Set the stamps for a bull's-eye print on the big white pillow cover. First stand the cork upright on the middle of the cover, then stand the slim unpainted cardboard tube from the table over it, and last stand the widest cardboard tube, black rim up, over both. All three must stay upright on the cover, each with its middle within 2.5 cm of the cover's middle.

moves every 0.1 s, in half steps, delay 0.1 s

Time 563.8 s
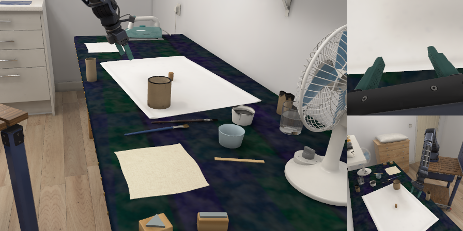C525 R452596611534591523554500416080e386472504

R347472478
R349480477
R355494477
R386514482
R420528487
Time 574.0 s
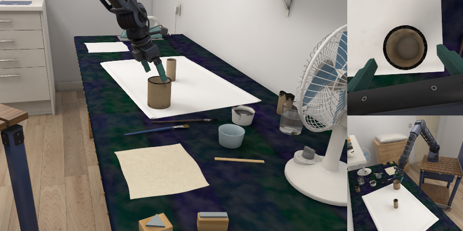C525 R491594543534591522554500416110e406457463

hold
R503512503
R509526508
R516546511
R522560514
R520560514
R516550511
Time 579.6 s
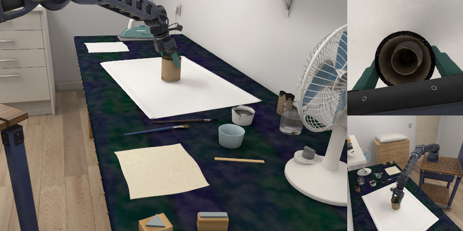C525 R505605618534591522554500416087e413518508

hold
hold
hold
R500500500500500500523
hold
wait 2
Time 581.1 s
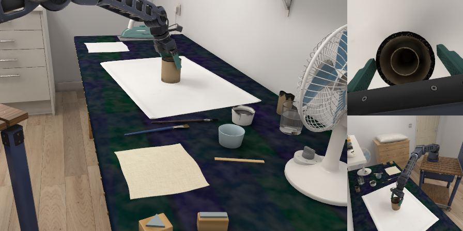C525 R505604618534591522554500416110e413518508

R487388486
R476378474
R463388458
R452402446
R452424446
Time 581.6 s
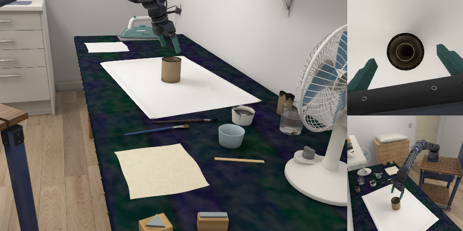C525 R503584615534591522554500416110e411502503

R459446455
R475468470
R486484484
R494494494
hold
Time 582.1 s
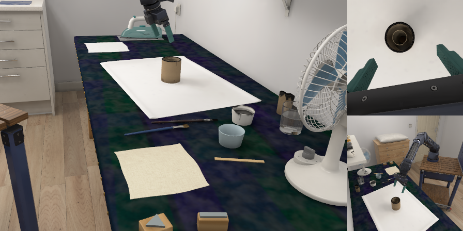C525 R496574607534591522554500416110e407485495

hold
hold
hold
hold
hold
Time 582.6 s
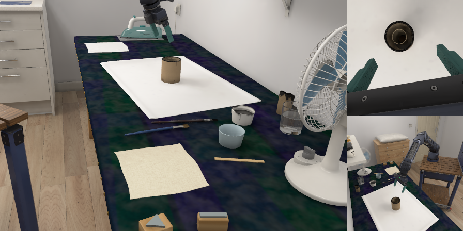C525 R495573607534591522554500416110e407484495

hold
hold
hold
hold
hold
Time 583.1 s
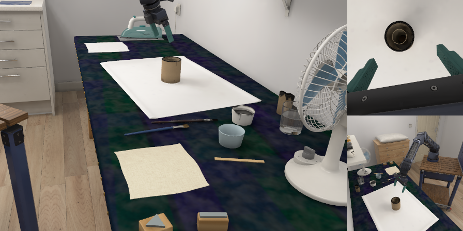C525 R495573607534591522554500416110e407484495

done
